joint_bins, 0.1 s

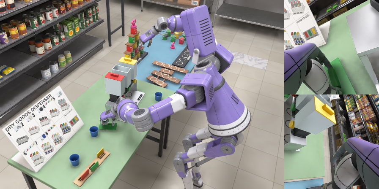R joints 149 60 -110 100 97 -52 -22, 587 -241 310, 31 -22 -92, 57 82 0, 38, tips 15 10 125, 15 83 126, 6 44 74, -10 40 66. L joints 102 61 -99 101 36 -60 86, 555 315 27, 0 0 -100, -91 -40 0, 31, tips 15 -14 124, 15 -76 125, 7 -44 74, -10 -40 66. Torso joints 388. Base. Camera -162 1286 1248, 34 -70 -63, -89 -46 3

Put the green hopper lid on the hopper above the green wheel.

128 128 128 128 128 128 128 102 128 128 128 128 128 128 128 128 128 128 128 128 128 128 128 128 128 128 128 38 128 125 128 128 130 128 128 128 128 128 128 128 128 128 128 128
